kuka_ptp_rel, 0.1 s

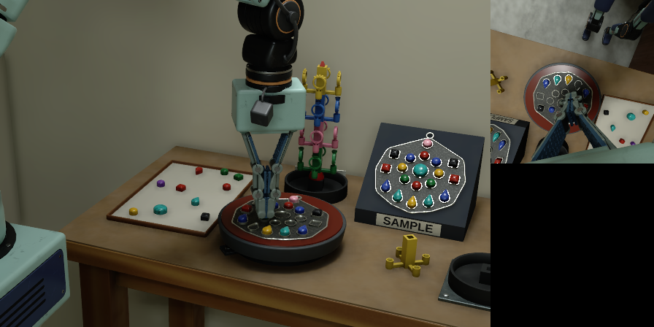R joints 21 36 -5 105 5 39 -56, 467 -206 70, 0 0 -100, -45 89 0, 0. Torso joints 412. Base. Camera -563 -524 575, 88 30 -38, 33 -94 2

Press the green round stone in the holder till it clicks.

PTP_REL {A1 -0.11, A2 -1.48, A3 -0.11, A4 0.36, A5 -0.17, A6 0.99, A7 0.13}
